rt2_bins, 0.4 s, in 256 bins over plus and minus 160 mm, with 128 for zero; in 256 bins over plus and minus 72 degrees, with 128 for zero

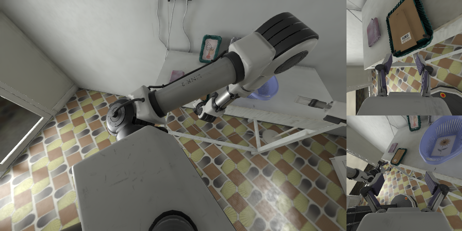R 679 32 249, -7 91 -42, 85 -17 -50, 96. L 447 349 43, 38 69 -62, 36 -73 -58, 59. Camera 92 55 628, 26 43 -87, 85 -53 0

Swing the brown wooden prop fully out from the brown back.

0 128 129 128 128 128 128 0 143 139 133 77 127 157 87
